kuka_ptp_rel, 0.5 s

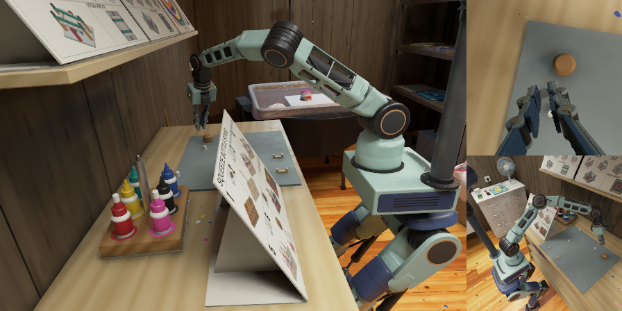R joints -8 50 -58 75 36 55 16, 609 -337 958, 17 -34 -92, -89 -45 0, 14. Torso joints 277. Base. Camera 429 877 1342, 4 -92 -40, -100 -2 -7

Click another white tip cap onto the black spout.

PTP_REL {A1 -16.66, A2 -6.05, A3 -3.63, A4 9.15, A5 -3.78, A6 -1.34, A7 2.97}
GRIP(10.3)
